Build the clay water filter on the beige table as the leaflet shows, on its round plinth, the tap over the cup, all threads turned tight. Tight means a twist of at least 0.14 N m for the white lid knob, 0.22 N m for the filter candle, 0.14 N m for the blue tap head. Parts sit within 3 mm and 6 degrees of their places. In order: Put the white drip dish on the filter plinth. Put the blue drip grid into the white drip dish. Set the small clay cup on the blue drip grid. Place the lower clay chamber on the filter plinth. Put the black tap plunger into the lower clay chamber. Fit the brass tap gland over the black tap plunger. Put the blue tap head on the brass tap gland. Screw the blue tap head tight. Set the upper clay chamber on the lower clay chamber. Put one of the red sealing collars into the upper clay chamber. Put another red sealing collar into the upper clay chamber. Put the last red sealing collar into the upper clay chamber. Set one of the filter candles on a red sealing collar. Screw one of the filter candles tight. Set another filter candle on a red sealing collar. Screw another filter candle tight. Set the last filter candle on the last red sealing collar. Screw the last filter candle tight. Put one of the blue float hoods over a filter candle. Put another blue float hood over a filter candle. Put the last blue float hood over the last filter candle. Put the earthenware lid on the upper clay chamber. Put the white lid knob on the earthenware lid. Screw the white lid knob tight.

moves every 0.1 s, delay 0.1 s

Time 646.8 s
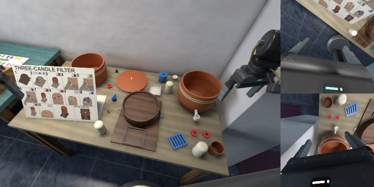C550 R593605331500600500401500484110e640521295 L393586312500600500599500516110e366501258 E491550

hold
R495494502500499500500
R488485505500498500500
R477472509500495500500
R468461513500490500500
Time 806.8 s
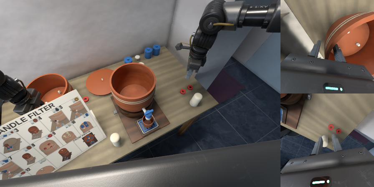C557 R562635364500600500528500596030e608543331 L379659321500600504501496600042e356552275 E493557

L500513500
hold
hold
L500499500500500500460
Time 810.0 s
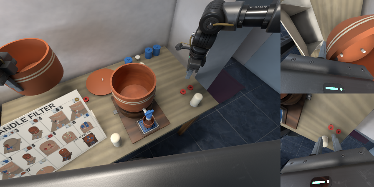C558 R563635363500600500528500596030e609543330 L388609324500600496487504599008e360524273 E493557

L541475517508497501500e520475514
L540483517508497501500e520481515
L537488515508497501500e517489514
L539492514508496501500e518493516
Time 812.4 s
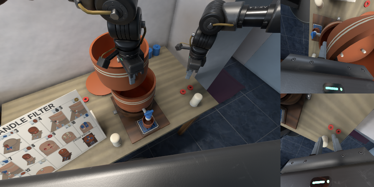C558 R563635363500600500528500596030e608543330 L496602326501600497453503588008e436515315 E493557

L528492489507499503500e535491494
L515493494e525491494
Le515490494
Le509490494
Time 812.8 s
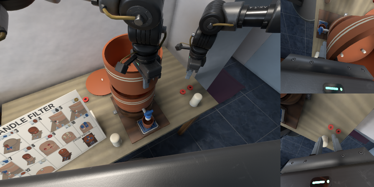C558 R562636363500600500528500596030e607543330 L506602322501600497452504588008e446515315 E493557

Le508489494
L499492500509500504500e508489495
L500492500510500505500e509490495
L500492499510500505500e508490495
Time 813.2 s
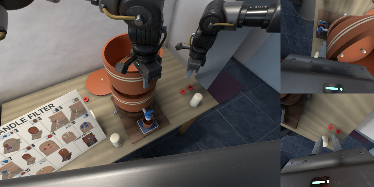C558 R563635363500600500528500596030e608543330 L506602322501600498452502588008e447515314 E493557

L499492500509500505500e507490495
Le506489495
Le505489495
L500493500508500504500e505489495
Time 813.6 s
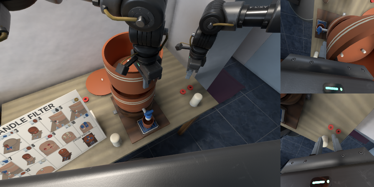C558 R562635363500600500528500596030e608543330 L506602322500600500452500588008e447515314 E493557

Le505489495
Le505488495
Le505488495
Le505488495
L499496500507499504500e504493497
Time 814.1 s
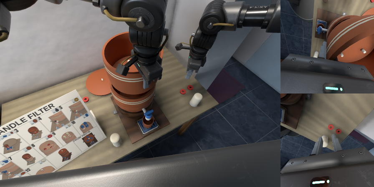C558 R562635363500600500528500596030e608543330 L506602322500600500452500588008e447516314 E493557

L498502500506496503500e502498499
L498507500505496503500e501502501
L498507500505497503500e502500500
L499504501e505495498
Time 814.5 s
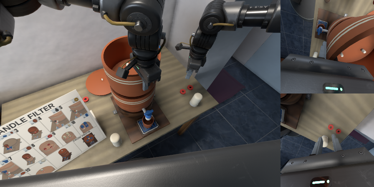C558 R562635363500600500528500596030e608543330 L506606322501600498449502586008e447519316 E493557

L499502500e506495498
L500500500e507495498
L500499500507500505500e507495498
L500498500506500504500e506492497
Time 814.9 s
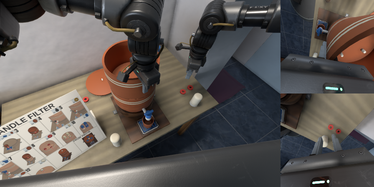C558 R562635363500600500528500596030e608543330 L506609322502600498448503586008e446522317 E493557

L499497500505500503500e503491497
L500496500505500503500e500493498
L500497500504500503500e501493498
Le501494498
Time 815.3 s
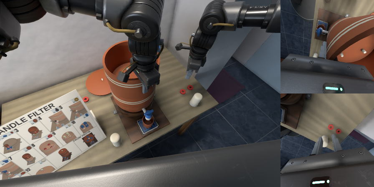C558 R562635363500600500528500596030e608543330 L506610322501600497448503586008e447522317 E493557

Le500494498
Le500495498
Le500495498
Le500495498
L500503500498500499530e501494498
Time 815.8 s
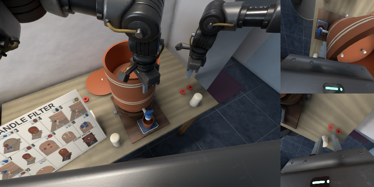C558 R562635363500600500528500596030e608543330 L506610322501600497449503586008e447522317 E493557

Le499496499
L499503500499500500500
hold
hold
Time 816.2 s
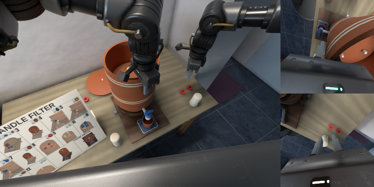C557 R562635364500600500528500596030e608543331 L506611323502600496449505586028e447521318 E493557

hold
hold
hold
hold
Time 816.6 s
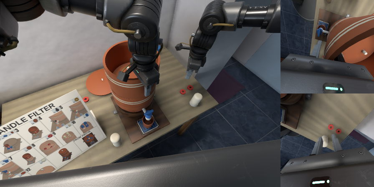C557 R562635364500600500528500596030e608543331 L506611323502600495449505586038e447521317 E493557

hold
L500489499
L500477499
L500468499
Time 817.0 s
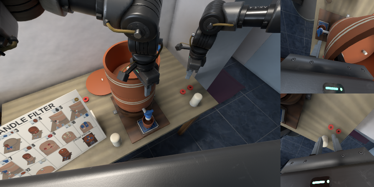C558 R562635363500600500528500596030e608543330 L506610323502600495449506586038e447520317 E493557

L500465499e499469487
L499458500e499460482
L494453499500500500519e494460481
L481452497
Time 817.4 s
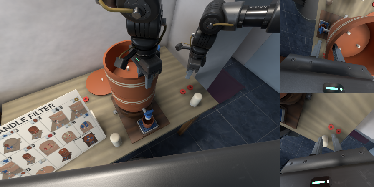C558 R562635363500600500528500596030e608543331 L506596323502600495449505586038e446508312 E493557

L467459494500499501500
L460476494
L459494494499499501500
L456509495499499501500e462498495
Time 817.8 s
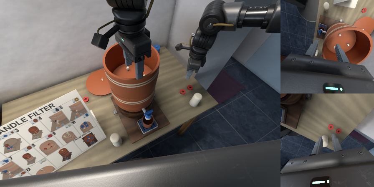C557 R562635364500600500528500596030e608543331 L495580321502600496448505585057e435497306 E493557

L450514496499498502500e459497492
L443517499499497502500e454501491
L438518502499497502500e451507493
L437520508499497502500e453512493
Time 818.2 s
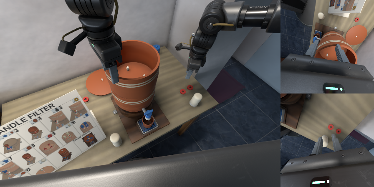C558 R562635363500600500528500596030e607543331 L476585319500600494446505584057e418497303 E493557

L437521514499497502500e456514493
L441521522500497502500
L444519527500497502500
L451518531500498502500
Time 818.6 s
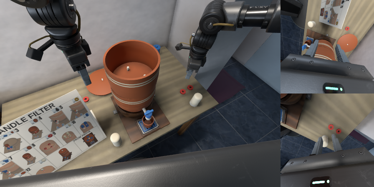C558 R563635364500600500528500596030e608543331 L451593324498600493442504581057e401503301 E493557

L458517533500498502500
L467515532500498502500
L473516531500498502500
L474525531500498502500
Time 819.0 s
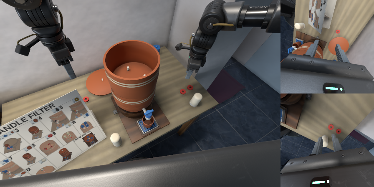C558 R563635364500600500528500596030e608543331 L433600336496600492439504579057e395509301 E493557

L472538532501497502500
L475550528501497502500
L480559523501497502500
L488563515500498502500
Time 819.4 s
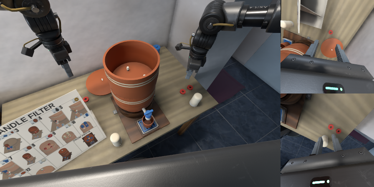C557 R562635364500600500528500596030e608543331 L422614348494600492436503577057e395519306 E493557

L494565509500498502500
L498566505501497502500e507553513
L500567502501497502500e504560509
L501566501501498502500e508558508
